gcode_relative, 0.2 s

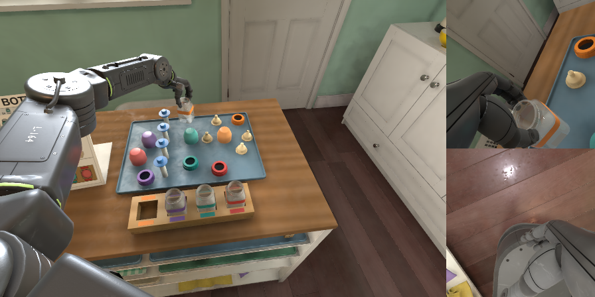R 181 -242 402, 47 69 -56, -40 -40 -83, 81, tips 13 -10 103, 18 89 104, 3 90 105, -11 90 102, -24 88 86. L 690 414 883, 0 0 -100, -100 6 0, 36, tips 13 -14 104, 20 -63 105, 5 -63 105, -8 -34 52, -18 -33 46. Base. Head 22 48. Camera 127 30 1366, 62 25 -74, 38 -93 0

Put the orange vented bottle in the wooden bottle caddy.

T2 G91 G1 X-40.1 Y-8.5 Z28.7 A0.1 B-0.1 C-8.4 S21.4
T2 M100 (little) 0.0 -0.1 -1.2
